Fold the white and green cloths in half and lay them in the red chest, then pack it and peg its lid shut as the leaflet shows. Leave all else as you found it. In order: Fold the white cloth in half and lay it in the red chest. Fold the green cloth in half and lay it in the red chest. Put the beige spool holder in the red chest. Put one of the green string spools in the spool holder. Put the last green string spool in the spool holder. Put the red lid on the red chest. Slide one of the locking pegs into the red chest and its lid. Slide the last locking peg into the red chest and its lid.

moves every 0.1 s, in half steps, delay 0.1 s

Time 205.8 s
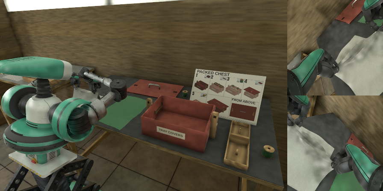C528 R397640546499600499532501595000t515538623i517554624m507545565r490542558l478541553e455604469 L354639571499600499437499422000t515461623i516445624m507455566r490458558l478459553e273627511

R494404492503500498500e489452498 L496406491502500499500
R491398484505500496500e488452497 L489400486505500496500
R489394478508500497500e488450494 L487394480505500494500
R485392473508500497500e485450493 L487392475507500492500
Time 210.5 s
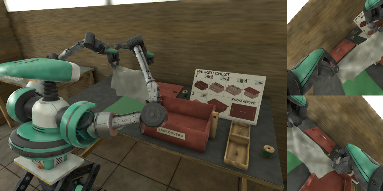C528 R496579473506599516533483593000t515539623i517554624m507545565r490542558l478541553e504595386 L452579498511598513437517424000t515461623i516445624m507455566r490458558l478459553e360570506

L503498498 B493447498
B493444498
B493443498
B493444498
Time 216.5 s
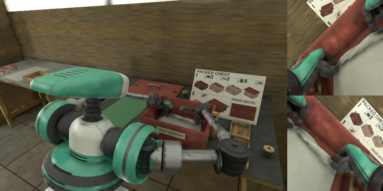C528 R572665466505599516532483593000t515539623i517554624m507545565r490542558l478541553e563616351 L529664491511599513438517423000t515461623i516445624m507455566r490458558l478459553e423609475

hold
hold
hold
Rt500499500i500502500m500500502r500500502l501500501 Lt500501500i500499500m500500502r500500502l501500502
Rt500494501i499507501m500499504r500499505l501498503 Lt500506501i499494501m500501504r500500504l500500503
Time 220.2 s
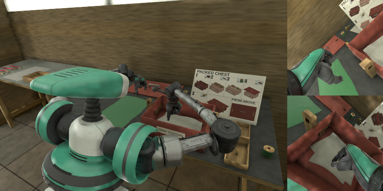C528 R523648455478595478540529587000t515540625i516552626m507544575r490540566l479539559e561607367 L484628508507599508436511424044t515494624i515413625m506456574r490460566l479461559e382596479

R440532492483504515500l500500497 L416542545495502504500
R456522495487504510500m500500497r500500497 L418546543
R478510497494502505500m500500497r500501497l500501498 L418546543496500505500
Rm500500497l500501498 L416546542496502505500e442514476
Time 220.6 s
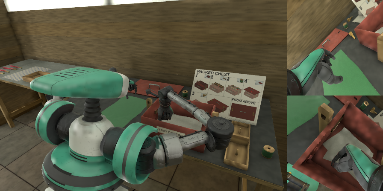C528 R511654454469590469539542582000t515540624i517551625m507544571r490540563l479539557e560610374 L466637518505600505434508425044t515494624i515413625m506456574r490460566l479461559e367602476

R500498500 L416544542497502502500
Rt500504499i501496499 L416544545497500502500
Rm500500499 L416544545497500502500
Rr500500499 L418546543497502502500
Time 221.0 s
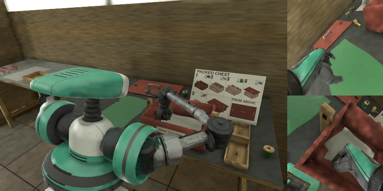C528 R511654454469590469539542582000t515540624i517551626m507544569r490541561l478540555e559610375 L448647527503600503434504425044t515494624i515413625m506456574r490460566l479461559e356606471

L422542540498502504500
Rt501504498 L432538535498502504500
L447528526
L463518517498500501500
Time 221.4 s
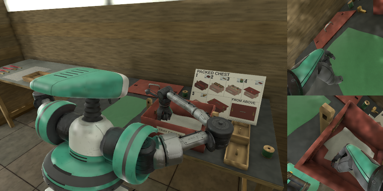C528 R511654454469590469539542582000t515539624i517551625m507544568r490541560l478540555e559610375 L433656535501600501432501426044t515494624i515413625m506456574r490460566l479461559e349609466

L480508510
L491504504
Rt500504499 L497502502
hold
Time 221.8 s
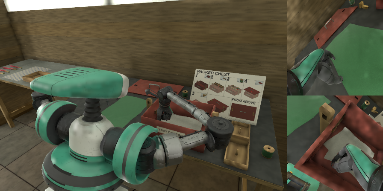C528 R511654454469590469539542582000t515539624i517550625m507544568r490541560l478540555e559610375 L429658537501600500432501426044t515494624i515413625m506456574r490460566l479461559e348610465

Ri500497499
hold
R497504500
R492520503i501498499
R489536508
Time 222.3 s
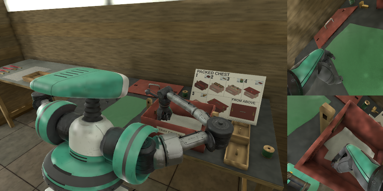C528 R511655454469590469539542582000t515539624i517550625m507544568r490541560l478540555e559610375 L429658537500600500432501426044t515494624i515413625m506456574r490460566l479461559e348610465

R490540507
R494536505t500504499i500501500m500500501r500500501
R497530502i500501500l501500501
R499526498m500500502r500500502
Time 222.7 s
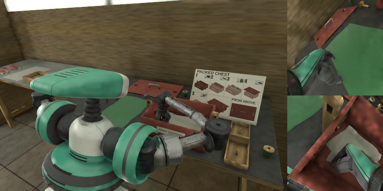C528 R509663455469590469539542582000t514538625i518549625m507544568r490541561l478540555e559613377 L429658537500600500432500426044t515494624i515413625m506456574r490460566l479461559e348610465

R499516498t501504498l501499502
hold
R500500500m500500501
Rt500505499i500500499m499500500l500500499
Rt500505499m500500499r500500499
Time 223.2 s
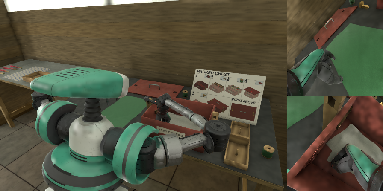C528 R509666455469590469539542582000t515537624i518549625m507544570r490541563l479539557e559615377 L429658537500600500432501426044t515494624i515413625m506456574r490460566l479461559e348610465

Rr500500498l500501499
R500500500i500501500m500500498l500501499
R500504500m500500499
hold
Rt501512495i501492496
R499502498t504529487i505477486r500501500
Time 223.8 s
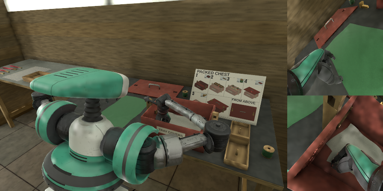C528 R509666455469590469539542582000t515537624i518548625m506544569r490541561l478540555e559615377 L429658537500600500432501426044t515494624i515413625m506456574r490460566l479461559e348610465

Rt506542476i508464474m500500498r500501498l500500499
Rt508543475i509464472m500500497r500501497l500501498
Rt510541475i509464473m500500497
R500500500t511526483i505481484m500500497r500501497l501501498
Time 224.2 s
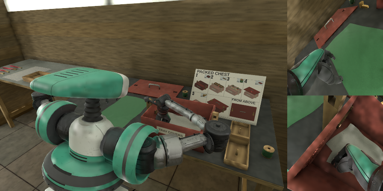C528 R509667455469590469539542582000t509553618i520532617m506544567r490542559l478541554e559615377 L429658537500600500432500426044t515494624i515413625m506456574r490460566l479461559e348610465

R500502500t510522487i503486489m500500497l500501498e502494499
R500504500m500500498
Rt511522487i504484487m500500498l500500499
Rt509520488i502490492r499501499
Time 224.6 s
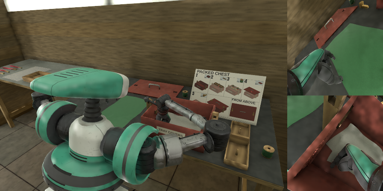C528 R509667455469590469539542582000t510559615i522524611m506547565r490542557l478542552e559614377 L429658537500600500432501426044t515494624i515413625m506456574r490460566l479461559e348610465

Rt508518489m500499499
hold
R500504503i503487489m500498499
R497504512i503487488m501498500
R494502519
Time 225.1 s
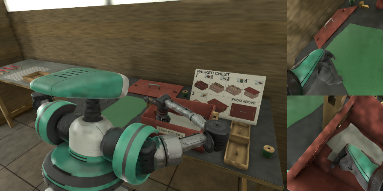C528 R509667456469590469539542582000t511561614i521527614m506549566r489543556l478542551e559614377 L429658537500600500432501426044t515494624i515413625m506456574r490460566l479461559e348610465

R494502522i503488489 L500500500
R492502523t507516491i502490492
R492502523
R493502525t507516490m500498500
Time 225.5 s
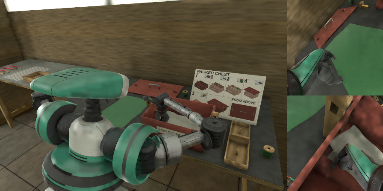C528 R507667460469590469539542582000t511562614i521526613m506549566r489543556l478542551e557615381 L429658537500600500432501426044t515494624i515413625m506456574r490460566l479461559e348610465

R493504525i503487488
R493504525
R492504523i503488489
R493504518i502490492
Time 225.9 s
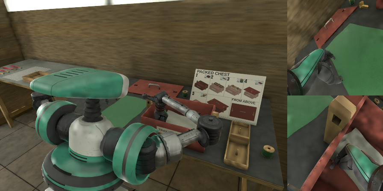C528 R506667466469590469539542582000t511562614i522524611m506550566r489543556l478542551e555615386 L429658537500600500432501426044t515494624i515413625m506456574r490460566l479461559e348610465

R497504510
hold
Ri503487488
hold
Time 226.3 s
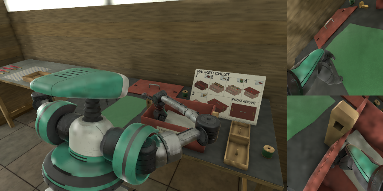C528 R506667467469590469539542582000t512562614i522525612m506550566r489543556l478542551e554615388 L429658537500600500432501426044t515494624i515413625m506456574r490460566l479461559e348610465

R500502500i503488489m500498500
R502488499t505508495i500498498r500499501l500499501
R506470498t503483506i496524511m500496503r500498504l500500503
R512450493505498496500t499462510i494547515m500495506r500499506l501498507
R519438486510494490500t500462510i494550514r500498508l501499504e512468476
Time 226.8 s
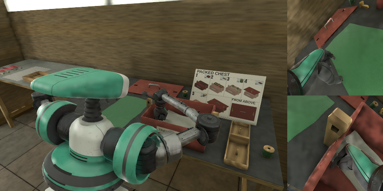C528 R507663467469590469539541582000t511558615i521529614m506547568r490542558l478541553e554614387 L429658537500600500432500426044t515494624i515413625m506456574r490460566l479461559e348610465

R526434481512494486500t501469506m500498504e513464473
R527434483512494486500t505482502i498517501m500499503l500500502e513468470
R524446485510494487500t504491500m500499501r500500502
R517458490508494491500m500499501
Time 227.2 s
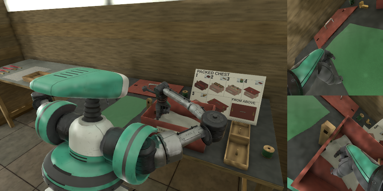C528 R512649464479595477539530587025t513520624i515576626m506544574r490540565l478540558e557607382 L429658537500600500432501426044t515494624i515413625m506456574r490460566l479461559e348610465

R511474492504496495500
R506486495l501499501
hold
hold
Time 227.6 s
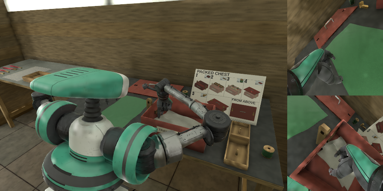C528 R514644462483596479538526589028t515517624i515577626m506543574r490540566l478539559e558605379 L429658537500600500432501426044t515494624i515413625m506456574r490460566l479461559e348610465

hold
R498468501502500499500t500496501i500504500 L504498502498500501500
R495436504503500498500t500490501i500510500 L505496504
R487412512505500496500t500490500i500510500
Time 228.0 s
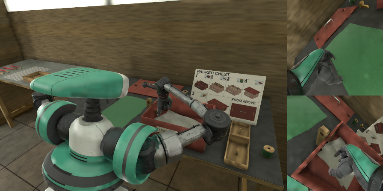C528 R514640463483596480538525589031t515515625i515579626m506543574r490540566l479539559e558604379 L429658538500600500432500426044t515494624i515413625m506456574r490460566l479461559e348610465

R477406522505500496500e478454534 L501498502
R462412540505500494500e467450549
R449430555507500492500e455454563
R437460569506500495500
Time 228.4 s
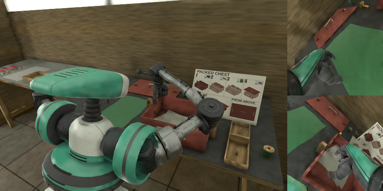C528 R508622469487598483539521590044t515507624i515587626m506543574r490540566l479539559e553595386 L430657538500600500432500426044t515494624i515413625m506456574r490460566l479461559e349610466

R430484577508498494500
R428510578508498494500
R428524578509500496500
R431538575509500496500e437504559
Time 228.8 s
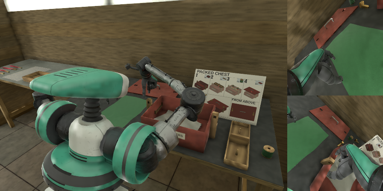C528 R494619486491599488539515591044t515506624i515587626m506543574r490540566l479539559e541591402 L430658538500600500432500426044t515494624i515413625m506456574r490460566l479461559e349610466

R435548573508500494500e435508553
R438556568508500494500e435518550
R442566563509500496500e441522541
R450582554509500496500
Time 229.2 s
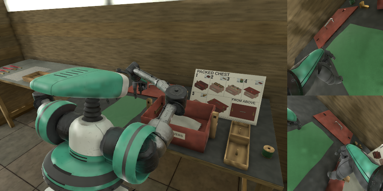C528 R480629501495600492539509592044t515506624i515587626m506543574r490540566l479539559e526593414 L430657538500600500432500426044t515494624i515413625m506456574r490460566l479461559e349610466

R459588545509498496500
R469594533508498497500
R480590520506500495500
R490572510506500495500
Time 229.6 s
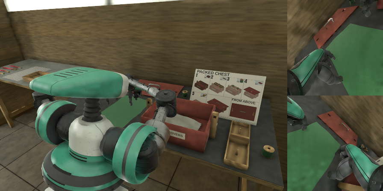C528 R473648510498600497539503592044t515506624i515587626m506543574r490540566l479539559e517600420 L430658538500600500432500426044t515494624i515413625m506456574r490460566l479461559e349610466

R495548504
R497528500e503524500
R499514498503500500500e504522499
Re504514499
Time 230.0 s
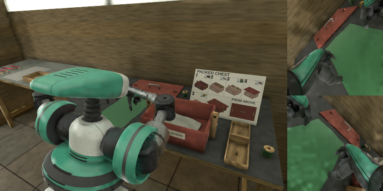C528 R472657511500600500538500592044t515506624i515587626m506543574r490540566l479539559e515607421 L430658538500600500432500426044t515494624i515413625m506456574r490460566l479461559e349610466

hold
hold
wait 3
R502498499
hold
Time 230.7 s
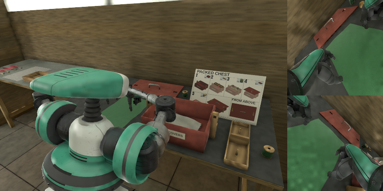C528 R472658511500600500539500592044t515506624i515587626m506543574r490540566l479539559e516608421 L430658538500600500432500426044t515494624i515413625m506456574r490460566l479461559e349610466

R502498499
hold
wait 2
R505520496498500501500 L497516500
R510540493 L496532501500500503500
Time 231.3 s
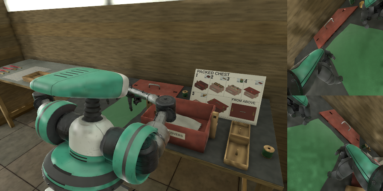C528 R472657511500600500539500592044t515506624i515587626m506543574r490540566l479539559e516608421 L430658538500600500432500426044t515494624i515413625m506456574r490460566l479461559e349610466

R510544493497500500500 L496538501
R505534496 L498532501
R502530499 L497528500
R499526498500498500500 L499524498
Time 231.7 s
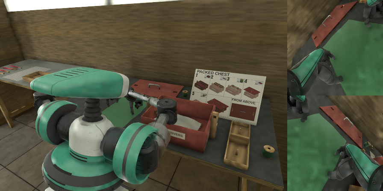C528 R474666510500600499539501592044t515506624i515587626m506543574r490540566l479539559e518612421 L429665538499600499432499426044t515494624i515413625m506456574r490460566l479461559e349611466

R499516498 L500516500
hold
hold
L500504500
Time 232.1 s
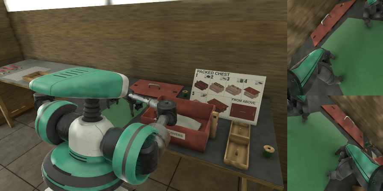C528 R474668510500600499538500593044t515506624i515588625m506543574r490540566l479539559e518614420 L429668538499600500432499426044t515494624i515413625m506456574r490460566l479461559e349612466

Rt501504500i501498500 Lt500495500i500503500
R499504498t501510500i501492500 L499502498t500490500i500509500
R498502497t500513500i500488500 L498502497t500487500i500512500
R495502494t500512500 L497502492t500489500i500512500
R494502492t500510500i501501500 L494502489t500491500i500512500
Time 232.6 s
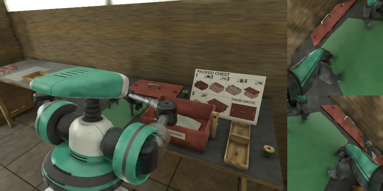C528 R474668510500600500538500593037t515513624i515586625m506543574r490540566l479539559e518614420 L429668538499600500432499426034t515485624i515416625m506456574r490460566l479461559e349612466

R493504490t500509500i501504500 L493502488t500492500i501512500
R493504490t500508500 L494502489t500492500i501512500
R492502493t501498500i501495500 L494502489t500501500i501504500
R492502493t502502499i501487500m500500498r500500498l500500499 L494502489t501495499i501509498m500500498r500500498l500500499
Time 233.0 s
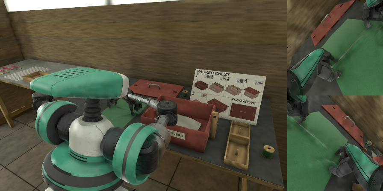C528 R472668508500600499538501593026t514524624i515587625m506543574r490540566l479539559e518614420 L428667536499600500432499426018t515475624i515427626m506456574r490460566l479461559e347612465

R491502492t502507498i501481499m500500497r500500497l501500497e500494500 L494504489t500498500i500507499m500501500r501500500l500500501
R490502490t501510497i501482498m500500497e500494500 L494502489t500497499i500506499r501500500l501500500
R491504492t501510498i502484498m500500497r500500497l501501497 L494502489t500494498i501509498m500500498r500500498l500500499
R491502492t500509498i501489498m500500497r500500497 L496502491t500500501i500504500m500499500r499500500l500500501
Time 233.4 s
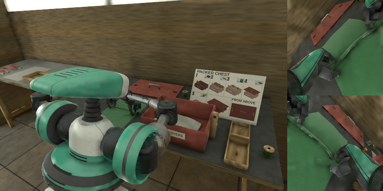C528 R471668507500600499538501593013t516530623i515573625m506543572r490540564l479539557e518613420 L427668534499600500433499426013t515472624i515431625m506457574r491460566l479461560e346612463

R493500490t500507499i501491499m500500497l500500498 L496502491t500500501i500503500l500500501
R493500490t500506499i500492498m500500497r500500497l500500498 L494500489t500495499i501506499m500500499r500500499l500500499
R494500492t500505500i500494499m500500497l500500498 L494502489t500501500i500501500m500500501r500500501l501500500
R492500493t500504500i500494499m500500497r500501497l500501498 L496502491t500496499i501506499m500500501r501500500l500500499
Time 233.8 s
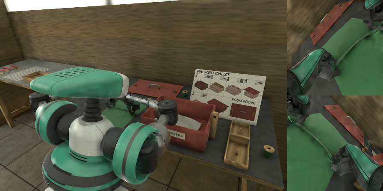C528 R469669505500600499538501593000t516539621i516563623m506543568r490540561l479540554e518613420 L426668532499600500433499426010t515469624i515433625m506456573r490460565l479461559e344612462

Rt500504500m500500497r500501497l500501498 Lt500504501i500500501r500500501l500500501
R499500498t500503499i500495499m500501498l500501498 L499502496t500499500i500503499
Rt500500501i500499500m500501498r500501498 Lt500493499i501509498m500500498r500500498l500500498
Rt500498501i500501501m500501499l500501499 Lt501490498i502511497m500500497r500500497l501500497
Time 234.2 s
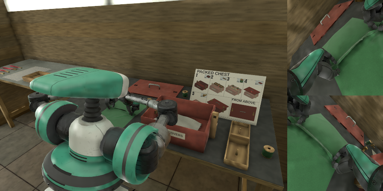C528 R468669504500600499538501593000t516543621i516559623m506543564r490541557l478541552e518613420 L426667531499600500432499426009t515469624i515434625m506457574r490460566l479461559e344612462

Rt500497502i500503502m500501500r500502500l501500500 Lt500494498i501508498m500500497
Rt500498501i500501501m500500502r500501501l501500501 Lt500497499i500503499m500500497r500500497l501499497
Rt500500501 Lt500498500m500500497r500500497
R500500500t500502500i500499500l500500501 L500500500i500502500m500500497l500500498
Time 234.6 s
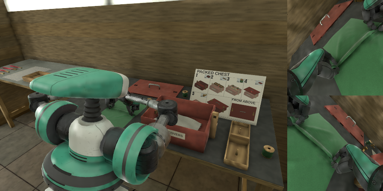C528 R468668504500600499538501593000t516540623i516560624m506544564r490542557l479541551e518613420 L426668531499600500432499426001t516464623i516439624m506456570r490460562l479461556e344612462

R500498500 L500496500m500500497r500499497l500500498
R500496500 L498496501i501503499m500500497
Rt500502500i500498500 L498496501t500497499i501504499l500499499
R500496500 Lm500499498r499499499l500499499
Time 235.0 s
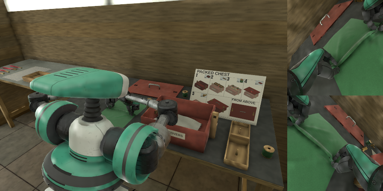C528 R468668504500600499538501593000t516542623i516560624m506544565r490542558l478541552e518613420 L426667531499600499432499426001t516464623i516439624m507456567r491459559l479460553e344612462

L500496500
R500496500t500502499i500498499 Li500502500
R500496500i500497499 L502496499r500499500
R500492500t500502499 L502492499
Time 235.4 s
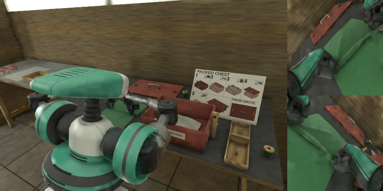C528 R468668504500600499538501593000t516543623i516559624m506544565r490542558l478541552e518613420 L426667531499600499432499426000t516461623i517442624m507455565r490459558l478459553e344612462

R500488500 L500486500t499502502i499499502m500501510r500501508l500502507
R500482500 L500480500t499501502i499500502r500502508
R500474500 L500476500t499500502i500502501
R500468500 L500470500t500496500i501506500
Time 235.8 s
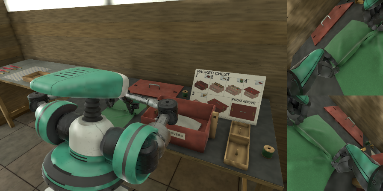C528 R468665504500600499538501593000t516542623i516559624m506544565r490542558l478541552e518612420 L426664531499600499432499426000t515463624i516441626m507457572r490460564l478461558e344611461

R502470499 L500470500t500495500i501506500
R500482497 L500482500t500494500i501506499l501500500
R499494498 L500494500t500497499
Lt500492497i501509497m500500497r500500498l501499498
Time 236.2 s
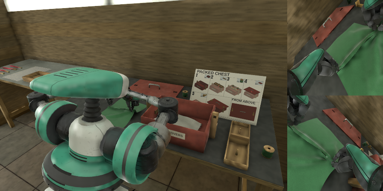C528 R468660504500600499538501593000t516542623i516559624m506544565r490542558l478541552e519610420 L426659531499600499432499426000t515459625i517447626m507456574r490460566l478461560e343610461

R500500500 Lt500495498i501506498r500500497l501500497
Lm500500497r500500497
R502492499 L500492500m500500497r500500497l500500498
R500478500 L500478500m500500497r500499498
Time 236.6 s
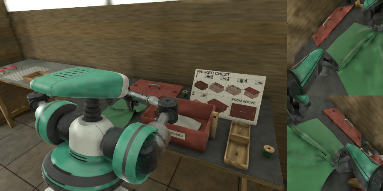C528 R468660504500600499538501593000t516542623i516559624m506544565r490542558l478541552e519610420 L426659531499600499432499426000t515459624i517448626m507456572r490460563l479461557e344610461

R500468500 L502470499l500499499
R497470500 L502470499r500499499l500499499
R500478500 L500476500
R500486500 L500486500t501496498i501504498
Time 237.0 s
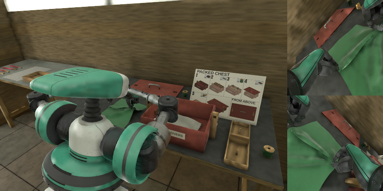C528 R468655504500600499538501593000t516542623i516559624m506544565r490542558l478541552e519608420 L426654531499600499432499426000t515459625i517448626m507456569r490459561l479460555e344610462

L500494500
Li501504499
Lt500496499
hold
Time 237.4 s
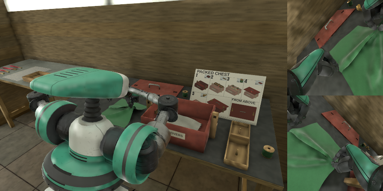C528 R468653504500600499538501593000t516542623i516559624m506544565r490542558l478541552e519607420 L426652531499600499432499426000t515458624i517447626m507456569r490459561l478460555e344609462

hold
R500516500 L513510520t500498499i500502499
R500536500 L528522544t500507500i499494501m500500502r500500502l500500501
R500546500 L538530559t500517500i498483500m500500504l500500502
